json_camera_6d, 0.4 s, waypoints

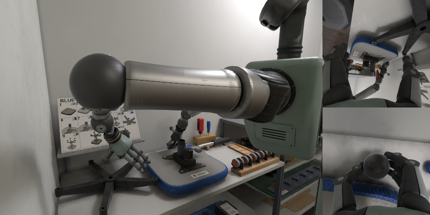R 84 300 1330, -27 81 52, 79 -12 60, 50, tips 0 -34 145, 23 27 146, 0 34 147, -23 29 146. L -127 225 740, 34 75 57, -80 -9 59, 126, tips 0 76 145, 23 -74 147, 0 -74 147, -23 -74 147. Base. Camera 568, -2 -99 -17
{"right": {"position": [0.084, 0.300, 1.330], "rotation": [-0.549, -0.573, 0.609, 0.790, -0.118, 0.601], "gripper": 0.050, "thumb": [0.000, -0.034, 0.145], "index": [0.023, 0.027, 0.146], "middle": [0.000, 0.034, 0.147], "ring": [-0.023, 0.029, 0.146]}, "left": {"position": [-0.127, 0.225, 0.740], "rotation": [-0.496, 0.657, -0.567, -0.799, -0.090, 0.595], "gripper": 0.126, "thumb": [0.000, 0.076, 0.145], "index": [0.023, -0.074, 0.147], "middle": [0.000, -0.074, 0.147], "ring": [-0.023, -0.074, 0.147]}, "base": [0.000, 0.000, 0.000]}

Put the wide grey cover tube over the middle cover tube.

{"right": {"position": [0.096, 0.199, 1.227], "rotation": [-0.549, -0.571, 0.610, 0.790, -0.118, 0.601], "gripper": 0.035, "thumb": [0.000, -0.027, 0.144], "index": [0.023, 0.026, 0.146], "middle": [0.000, 0.025, 0.146], "ring": [-0.023, 0.026, 0.146]}, "left": {"position": [-0.127, 0.225, 0.740], "rotation": [-0.497, 0.657, -0.567, -0.799, -0.091, 0.595], "gripper": 0.126, "thumb": [0.000, 0.076, 0.145], "index": [0.023, -0.074, 0.147], "middle": [0.000, -0.074, 0.147], "ring": [-0.023, -0.074, 0.147]}, "base": [0.000, 0.000, 0.000]}
